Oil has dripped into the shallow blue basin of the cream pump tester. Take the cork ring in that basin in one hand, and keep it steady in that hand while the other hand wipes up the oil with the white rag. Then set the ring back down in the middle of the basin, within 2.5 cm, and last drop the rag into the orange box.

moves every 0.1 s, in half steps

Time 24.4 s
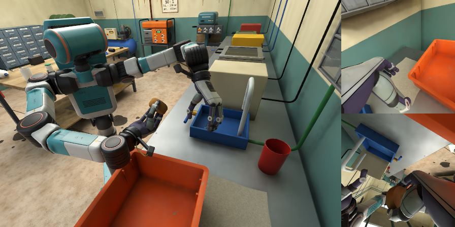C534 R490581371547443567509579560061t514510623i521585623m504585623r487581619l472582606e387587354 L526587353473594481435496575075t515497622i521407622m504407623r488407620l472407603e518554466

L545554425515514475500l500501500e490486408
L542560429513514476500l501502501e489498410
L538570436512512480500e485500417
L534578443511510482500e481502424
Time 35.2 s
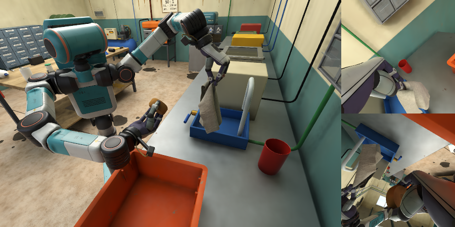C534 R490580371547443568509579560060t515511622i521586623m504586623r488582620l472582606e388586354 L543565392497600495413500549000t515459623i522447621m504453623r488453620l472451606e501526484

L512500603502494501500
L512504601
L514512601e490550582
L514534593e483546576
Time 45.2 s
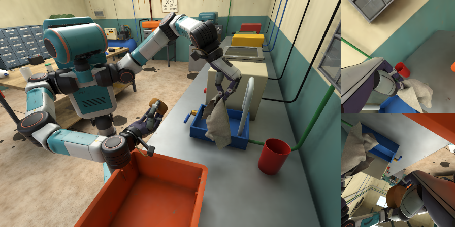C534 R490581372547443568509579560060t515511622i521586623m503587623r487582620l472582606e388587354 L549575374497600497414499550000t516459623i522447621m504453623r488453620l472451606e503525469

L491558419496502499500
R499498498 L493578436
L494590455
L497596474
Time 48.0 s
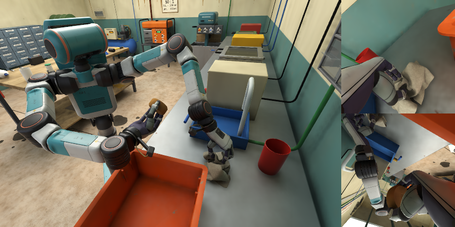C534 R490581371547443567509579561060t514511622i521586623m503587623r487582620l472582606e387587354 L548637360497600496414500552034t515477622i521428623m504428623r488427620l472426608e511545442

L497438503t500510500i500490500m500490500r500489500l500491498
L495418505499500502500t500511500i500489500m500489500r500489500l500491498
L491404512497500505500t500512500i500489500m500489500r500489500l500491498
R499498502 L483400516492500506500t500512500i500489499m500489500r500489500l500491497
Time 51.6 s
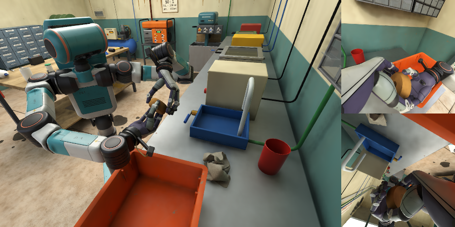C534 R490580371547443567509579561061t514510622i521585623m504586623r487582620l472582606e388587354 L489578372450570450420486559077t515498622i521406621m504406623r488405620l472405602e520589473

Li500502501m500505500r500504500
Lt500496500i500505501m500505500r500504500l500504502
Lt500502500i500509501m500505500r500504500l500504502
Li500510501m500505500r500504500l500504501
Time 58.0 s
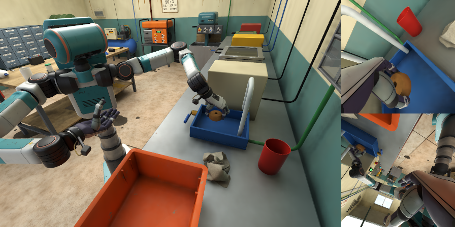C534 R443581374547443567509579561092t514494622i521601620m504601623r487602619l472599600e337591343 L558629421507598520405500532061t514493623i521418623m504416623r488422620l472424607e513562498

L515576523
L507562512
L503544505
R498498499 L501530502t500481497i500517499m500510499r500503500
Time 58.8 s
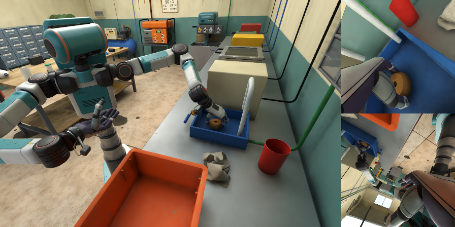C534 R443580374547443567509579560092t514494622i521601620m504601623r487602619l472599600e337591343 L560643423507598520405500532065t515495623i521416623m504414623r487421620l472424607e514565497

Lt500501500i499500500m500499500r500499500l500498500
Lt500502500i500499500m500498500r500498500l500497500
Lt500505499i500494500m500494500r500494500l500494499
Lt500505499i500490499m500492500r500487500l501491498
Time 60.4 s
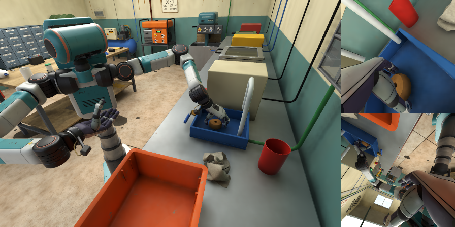C534 R443580374547443567509579561092t514494622i521601620m504601623r487602619l472599600e337591343 L560643423507598520405500532086t515503622i521403621m504402623r487401620l472403601e515566497

L498480499t500499500
L498460499
L497440497
L493426488t500498500i500501500m500503500l500501501
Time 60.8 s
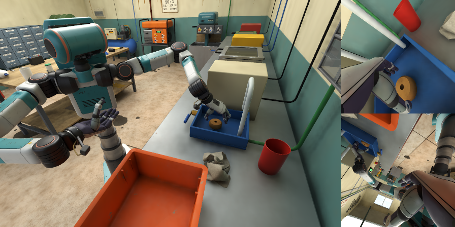C534 R442580374547443567509579560092t514494622i521601620m504601623r487602619l472599600e336591343 L560633422507598520405500532085t515503622i521403621m504402623r487401620l472403601e514563498

L486422467t500495500i500505501m500506500r500504500l500504502
L478426451t500495500i500508501r500507500l501507503
L474434435498502501500t500495500i500507501m500506500r500510499l501504502
L471444422496504501500t500496500i500505501m500506500r500503499l500504502
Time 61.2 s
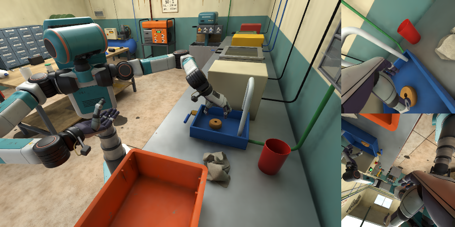C534 R443580374547443567509579560092t514494622i521601620m504601623r487602619l472599600e337591343 L555617410507598519405500533072t515497622i521410622m504409623r487410620l472409604e516572493

L474462412495506503500t500496500r500503500e523630409
L478476405493508504500t500496500r500502500l500502501e512606394
L478486397488510505500t500501500i500502500
L480498397486512507500t500495500i500504500m500502500
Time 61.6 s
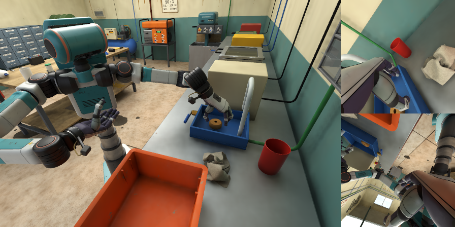C534 R443580374547443567509579560092t514494622i521601620m504601623r487602619l472599600e337591343 L550613388504599511408499539066t515494622i521413623m504412623r487412619l472411604e519595472

L484504398484514506500t500499500i501500500m500500501
L485506401484514506500i500499500
L485516403484514506500i500498500m500499500
L487528410486512505500
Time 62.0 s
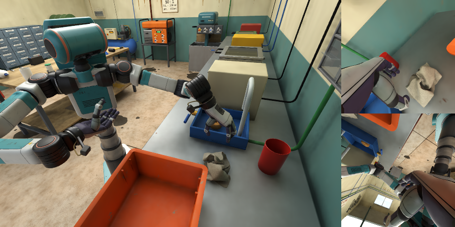C534 R443580374547443567509579561092t514494622i521601620m504601623r487602619l472599600e337591343 L546616366499600500412499548065t515492622i521413623m504412623r487412619l472411604e517603454

L491550435489508503500
L494564461491506502500
L498556485
R499498504 L501538498
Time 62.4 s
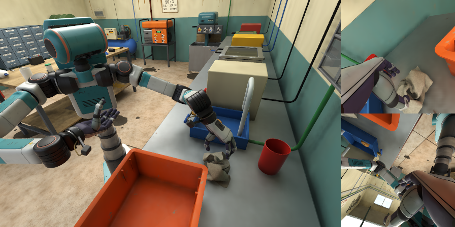C534 R443580374547443568509579561092t514494622i521601620m504601623r487602619l472599600e337591343 L545627358497600496414500551065t515493622i521412623m504412623r487412619l472411604e514608450

L499520502
R499500498 L498506499
L499498498
hold
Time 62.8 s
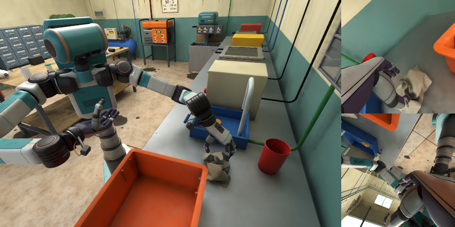C534 R443580374547443567509579560092t514494622i521601620m504601623r487602619l472599600e337591343 L545629358498600495414500552065t515493622i521412623m504412623r487412619l472411604e514610450

L500502500
L499516502
L498534501
L498550499
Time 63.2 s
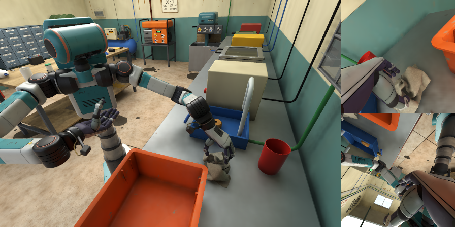C534 R443580374547443567509579560092t514494622i521601620m504601623r487602619l472599600e337591343 L545635357497600495414500552065t515493622i521412623m504412623r487412619l472411604e514611451

L499558498
L501550498
R500498500 L500536500e497508505
L498518499e499500504
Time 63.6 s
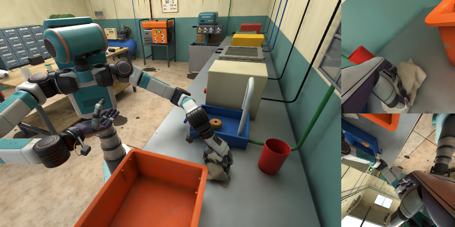C534 R443580374547443567509579560092t514494622i521601620m504601623r487602619l472599600e337591343 L545645357497600496414500552065t515493622i521412623m504412623r487412619l472411604e512615452

hold
hold
L499498502t500499500i500504500m500502500r500502500l500501500
Lt500496500i500507500m500505500r500505500l500504501
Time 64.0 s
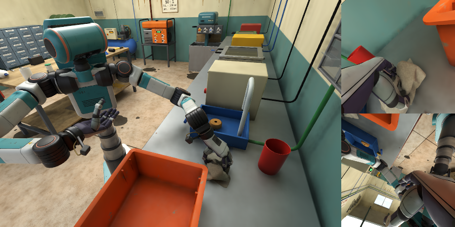C534 R443580374547443567509579560092t514494622i521601620m504601623r487602619l472599600e337591344 L544645357498600495414500552063t515492622i521415623m504413623r487413619l472412605e512614452

R500500500 Li500507500r500505500l500503501
Lt500496500i500507500m500505500r500505500l500500501
Lt500497500i500506500m500505500r500505500l500501500
Li500506500m500505500r500505500l500503501
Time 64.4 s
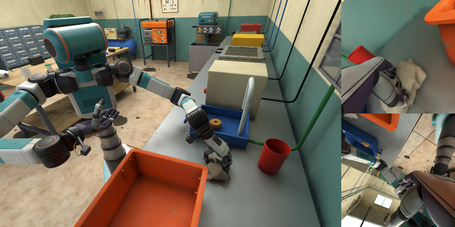C534 R443580374547443567509579561092t514494622i521601620m504601623r487602619l472599600e337591343 L545645357498600495414500551051t515488622i521423623m504420623r488419619l472415605e512614452

Lt500497500i500505500m500505500r500505500
Lt500497500i500504500m500505500r500505500l500501500
Lt500496500i500504500m500505500r500505500l500503501
Lt500496500i500504500m500505500r500505500l500504501
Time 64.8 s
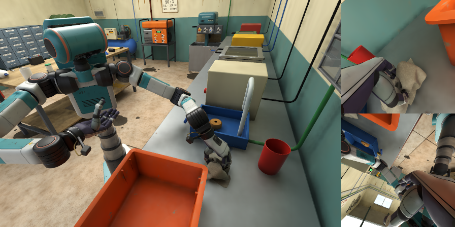C534 R443580374547443567509579561092t514494622i521601620m504601623r487602619l472599600e337591343 L545645357498600495414500551042t515484622i521428623m504426623r488425619l472418606e512614452

R500498500 Lt500496500i500504500m500505500r500505500l500505501
Lt500496500i500504500m500505500r500505500l500505501
Lt500496500i500504500m500505500r500505500l500505501
Lt500495500i500504500m500505500r500505500l500505501
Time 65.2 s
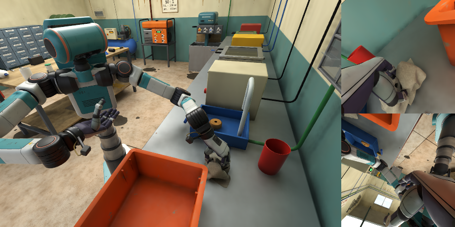C534 R443580374547443567509579561092t514494622i521601620m504601623r487602619l472599600e337591343 L545645357498600495414500551032t516480622i521433623m504432623r488432619l472424608e512614452

Lt500495500i500504500m500505500r500505500l501505500
Lt499495500i500504500m500505500r500505500l501505500
Lt499495500i500505500m500505500r500505500l500504500
Lt500495500i500505499m500505500r500505500l500506500
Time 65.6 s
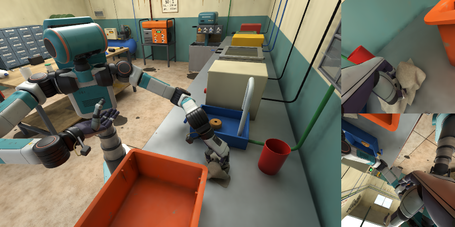C534 R443580373547443567509579561092t514494622i521601620m504601623r487602619l472599600e337591343 L545645357498600495414500551021t515475622i521438623m504438623r488438619l472430608e512614452

Lt500494500i500504499m500505500r500505500l500506500
L499498502t500494500i500504499m500505500r500505500l500505500
Lt500494500i500501500m500505500r500505500l500505500
L499500498t500494500i500499501m500505500r500505500l500505500
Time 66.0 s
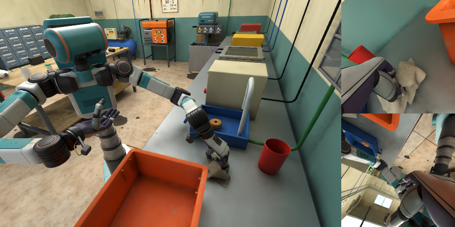C534 R443580374547443567509579561092t514494622i521601620m504601623r487602619l472599600e337591343 L545645357498600495414500551010t515468622i521442622m504444623r488444619l472437608e512614453

R498500499 Lt500494500m500505500r500505500l500505500
L498498499t500494500i500502500m500506500r500505500l500505500
Lt500494500i500504499m500506500r500505500l500505499
Lt500493499i500505499m500505499r500505500l500505499
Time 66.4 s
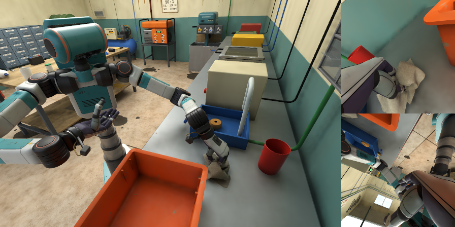C534 R443580374547443567509579561092t514494622i521601620m504601623r487602619l472599600e337591343 L545645357498600495414500552002t515463623i521443622m504450624r487450620l472444607e512614452

Lt500493499i500504499
Lt500492499l500501500
Li500504499
Lt500498499i500504499
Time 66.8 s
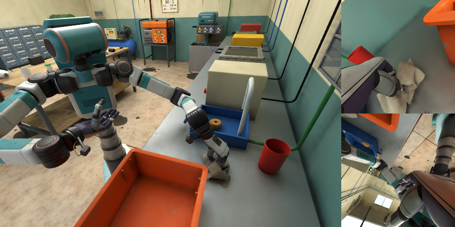C534 R443580374547443567509579561092t514494622i521601620m504601623r487602619l472599600e337591343 L545645357498600495414500552000t515460624i521445621m504450624r487452620l472445607e512614452

Li500504499l500501500
Li500505498
Ll500502500
Ll500504499
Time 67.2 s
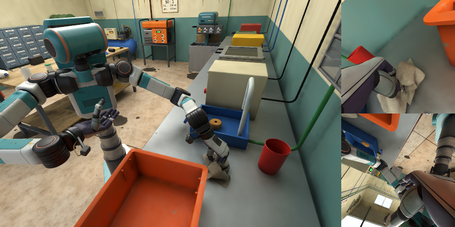C534 R443580373547443567509579561092t514494622i521601620m504601623r487602619l472599600e337591343 L545645357498600495414500552000t515462623i521448620m504451623r487452620l472447607e512614452

Li499500500
Li500492503
L501498504i500493502
L501500502i500496501
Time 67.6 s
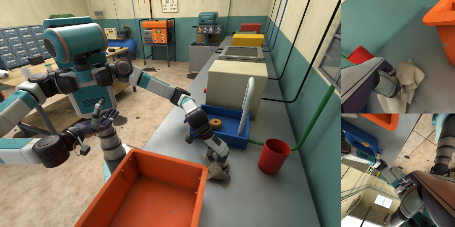C534 R443580374547443567509579561092t514494622i521601620m504601623r487602619l472599600e337591344 L545645357498600495414500552000t515461623i521441622m504451623r487452620l472450606e512614452

L501500502i500503499
Li499500500
Li500499500
hold
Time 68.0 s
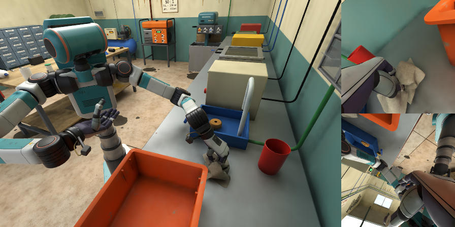C534 R443580374547443567509579561092t514494622i521601620m504601623r487602619l472599600e337591343 L545645357498600495414500551000t515461623i521442622m504451623r487453620l472450606e512614453

hold
Li500499500
hold
Li500499501
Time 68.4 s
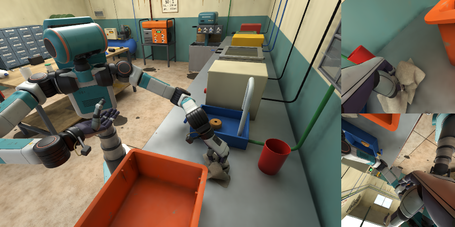C534 R443580374547443568509579561092t514494622i521601620m504601623r487602619l472599600e337591343 L545645357498600495414500551001t515461623i521441622m504451623r487453620l472450606e512614453

Li500498501
Li500499500
Li500502500
hold
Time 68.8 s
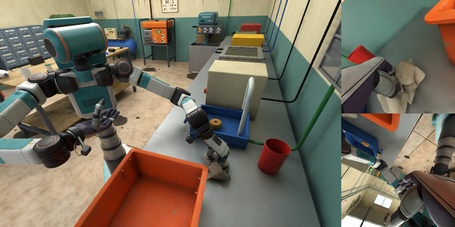C534 R443580374547443568509579561092t514494622i521601620m504601623r487602619l472599600e337591343 L545645357498600495414500551001t515461623i521440622m504451623r487453620l472450606e512614453

Li500501500
Li500501500
Li500504499
hold
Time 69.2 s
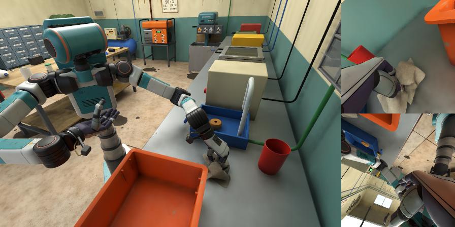C534 R443580374547443567509579561092t514494622i521601620m504601623r487602619l472599600e337591343 L545645357498600495414500551000t515461623i521443622m504451623r487453620l472450606e512614453

Li500504499
Li500503499
L498498501i500503499
Li500503499
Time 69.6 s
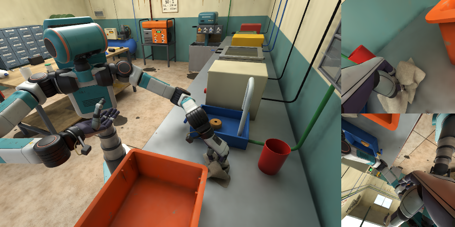C534 R443580374547443568509579560092t514494622i521601620m504601623r487602619l472599600e337591343 L545645357498600495414500551000t515461623i521446621m504451623r487453620l472450606e512614453

L497498497i500501500
hold
L498498499i500501500
Li500504499
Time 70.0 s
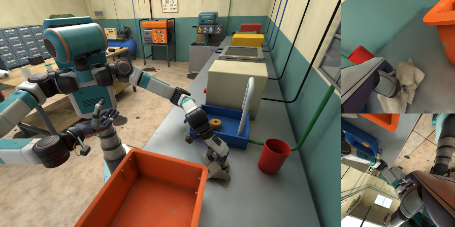C534 R443580374547443567509579560092t514494622i521601620m504601623r487602619l472599600e337591343 L544645357498600495414500552000t515462623i521446621m504451623r487453620l472450606e512615452

hold
L501500504i500505499
Lt500493497i500502499
L499498502t503475488i499511495m501508496
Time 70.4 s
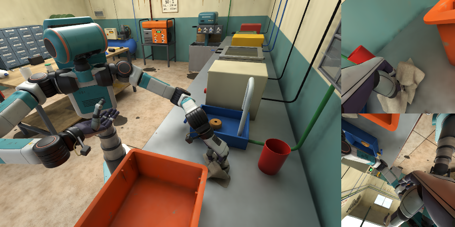C534 R443580374547443567509579560092t514494622i521601620m504601623r487602619l472599600e337591343 L544645357498600495414500552000t515461623i522448620m504451623r487453620l472450606e512615453

Lt506460475i498520490m501513493
Lt508454467i497525487m502515491
Li497525487
hold
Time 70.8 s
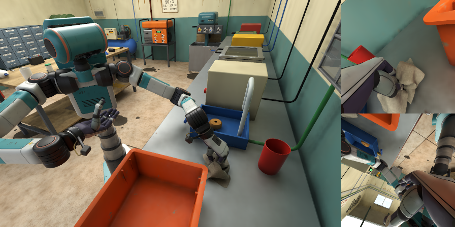C534 R443580374547443567509579561092t514494622i521601620m504601623r487602619l472599600e337591343 L544645357498600495414500551000t515459622i521447621m503451623r487453620l472450606e512614453

Li497526486m502516491
hold
hold
Lt508455467
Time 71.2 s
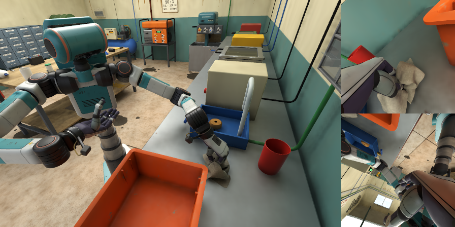C534 R443580374547443567509579561092t514494622i521601620m504601623r487602619l472599600e337591343 L544645357498600495414500551000t516459622i522447621m504451623r487453620l472450606e512614453

hold
L502500501
Li497527486
R499498502
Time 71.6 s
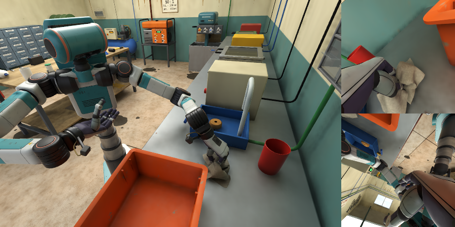C534 R443580374547443567509579560092t514494622i521601620m504601623r487602619l472599600e337591344 L544645357498600495414500552000t516459622i522446621m504451623r487453620l472450606e512615453

hold
R500500500 L500500500
R502500501 L502498501
L501484502
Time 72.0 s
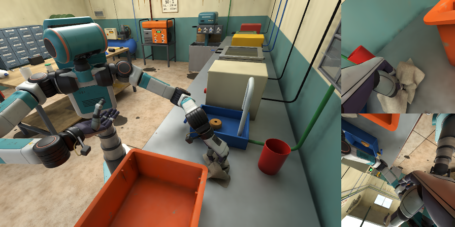C534 R443580374547443567509579561092t514494622i521601620m504601623r487602619l472599600e337591344 L545644357497600496414500551000t516459622i522446621m504451623r487453620l472450606e512614453

L501466502
L500442500
L498422499
L496406499
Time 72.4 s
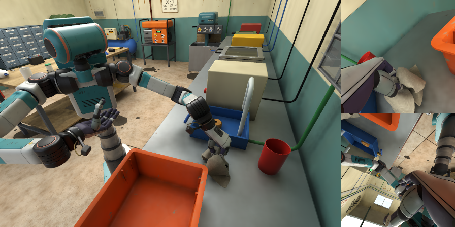C534 R443580374547443567509579561092t514494622i521601620m504601623r487602619l472599600e337591343 L545630357498600495414500551000t516459622i522446621m504451623r487453620l472450606e513611451

L498400499
L498398499
L500396500
L500396500
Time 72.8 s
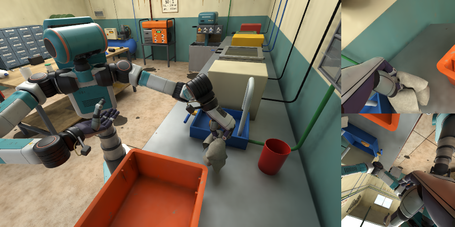C534 R443580374547443567509579561092t514494622i521601620m504601623r487602619l472599600e337591343 L545608357498600495414500551000t516459622i522446621m504451623r487453620l472450606e515603444

L498396499
L494398498e502446463
L491398494e498442460
L479402484500504500500e492444452
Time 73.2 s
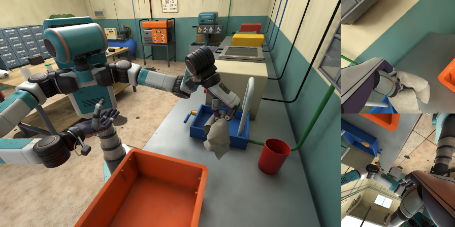C534 R443580374547443567509579561092t514494622i521601620m504601623r487602619l472599600e337591343 L543585356497600495414500552000t516459622i522446621m504451623r487453620l472450606e515591436

L468408475500506500500
L454420463500508500500
L444432454500510500500
L434450447500512500500
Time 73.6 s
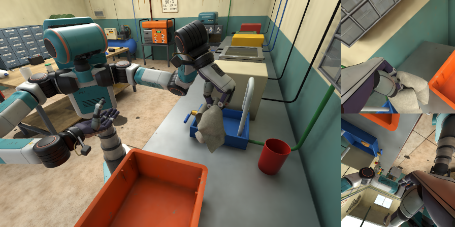C534 R443580374547443567509579561092t514494622i521601620m504601623r487602619l472599600e337591343 L532569347497600496418500558000t516459622i522446621m504451623r487453620l472450606e510580423

L427466441500512500500
L424480436500514500500
L422490437500514500500
R499498502 L421494439498514499500
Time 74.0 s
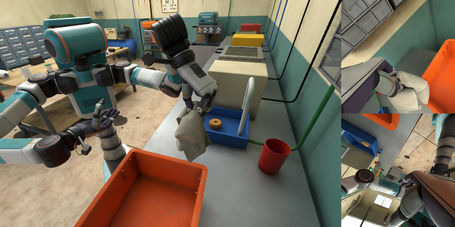C534 R443580374547443568509579561092t514494622i521601620m504601623r487602619l472599600e337591343 L516565334496600497425500566000t516459622i522446621m504451623r487453620l472450606e502575411

L420498435498514499500
R499500498e496492499 L419502431500514500500e456486457
L418504434500514500500
L423518440498514499500
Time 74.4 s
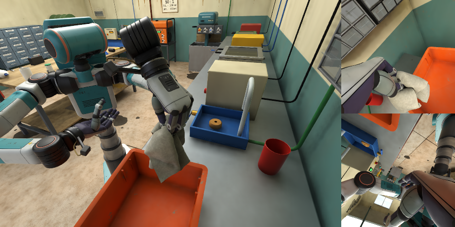C534 R443580374547443567509579560092t514494622i521601620m504601623r487602619l472599600e337590343 L498566319496600497432500573000t516459622i521446621m504451623r487453620l472450606e492572401

L429534441498514499500
L439554448500512500500
L451570460500510500500
L466586474
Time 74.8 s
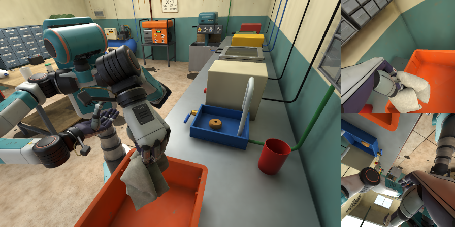C534 R443581374547443567509579561092t514494622i521601620m504601623r487602619l472599600e337590343 L485580308496600497438500579000t516459622i521446621m504451623r487453620l472450606e485578395

L478594484498504501500
L488598491
L495600497e512560518
L499594502
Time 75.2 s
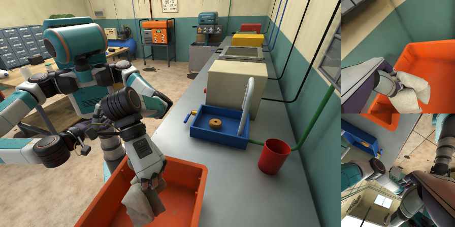C534 R443580374547443567509579560092t514494622i521601620m504601623r487602619l472599600e337590343 L483602306496600497439500580000t516459622i521446621m504451624r487453620l472450606e486593397

L501582502
L499564502
L499542502
L499520502
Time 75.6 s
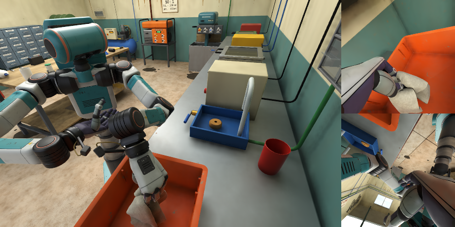C534 R443580374547443567509579560092t514494622i521601620m504601623r487602619l472599600e337590343 L482614306496600496440500580000t516459622i521446621m504451624r487453620l472450606e487602401

hold
L502500501502500501500
hold
hold
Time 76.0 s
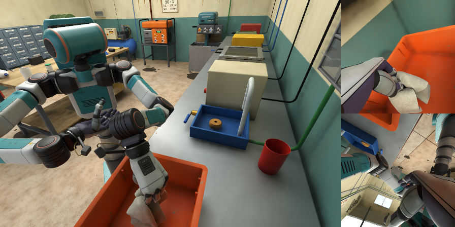C534 R443581374547443567509579561092t514494622i521601620m504601623r487602619l472599600e337590343 L483615306495600497440500580000t516459622i521446621m504451624r487453620l472450606e487602401

hold
hold
hold
R498498501
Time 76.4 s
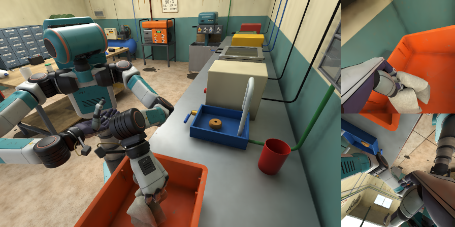C534 R443581374547443568509579561092t514494622i521601620m504601623r487602619l472599600e337590343 L483615306495600497440500580000t516459622i521446621m504451624r487453620l472450606e487602401

hold
hold
hold
R500500500
